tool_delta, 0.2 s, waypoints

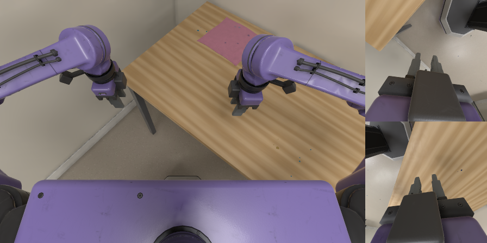R 168 474 260, 0 100 0, 1 0 100, 30. L -201 476 289, 0 100 0, 0 0 -100, 30. Base. Head 0 66. Camera 656, 0 91 41, 100 0 0

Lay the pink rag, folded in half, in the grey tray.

R500500500500500500500 L500500500500500500500 B500500582 E500499
